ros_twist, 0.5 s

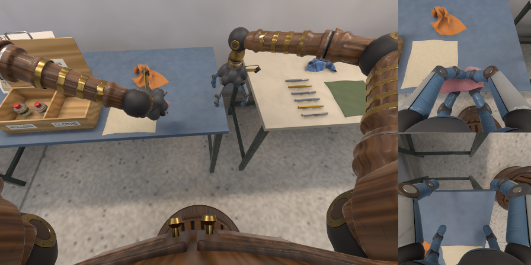R 717 -196 139, 0 0 -100, -70 71 0, 160, tips 0 -90 179, 90 0 179, 0 90 179, -90 0 179. L 628 149 197, 65 -1 -76, 53 -71 46, 7, tips 0 14 175, 12 4 172, -2 -12 173, -12 -3 174. Base. Camera 106 -5 793, 51 -4 -86, -7 -100 0

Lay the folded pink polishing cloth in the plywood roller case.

right_twist: {linear: {x: 0.000, y: 0.001, z: 0.000}, angular: {x: 0.00, y: 0.00, z: 0.00}}
right_gripper: {position: 0.159}
right_thumb: {thumb_x: 0.000, thumb_y: 0.000, thumb_z: 0.000}
right_index: {index_x: 0.000, index_y: 0.000, index_z: 0.000}
right_middle: {middle_x: 0.000, middle_y: 0.000, middle_z: 0.000}
right_ring: {ring_x: 0.000, ring_y: 0.000, ring_z: 0.000}
left_twist: {linear: {x: 0.049, y: 0.155, z: 0.058}, angular: {x: 0.00, y: 0.02, z: 0.00}}
left_gripper: {position: 0.000}
left_thumb: {thumb_x: 0.000, thumb_y: 0.000, thumb_z: 0.000}
left_index: {index_x: 0.000, index_y: 0.000, index_z: 0.000}
left_middle: {middle_x: 0.000, middle_y: 0.000, middle_z: 0.000}
left_ring: {ring_x: 0.000, ring_y: 0.000, ring_z: 0.000}
cmd_vel: {linear: {x: 0.000, y: 0.000}, angular: {z: 0.000}}
